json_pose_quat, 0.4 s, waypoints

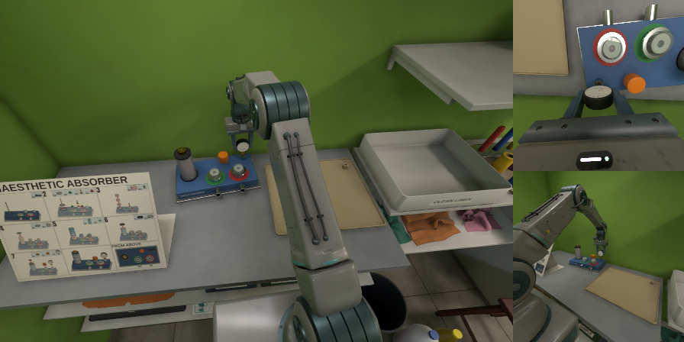R 696 91 122, 0 0 -100, -9 100 0, 51. Base. Camera 2 139 723, 67 -10 -73, -15 -99 0
{"arm": {"position": [0.696, 0.091, 0.122], "rotation": [0.000, 0.043, -0.999, 0.000], "gripper": 0.051}, "base": [0.000, 0.000, 0.000]}

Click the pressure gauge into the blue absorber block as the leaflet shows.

{"arm": {"position": [0.696, 0.091, 0.115], "gripper": 0.041}}
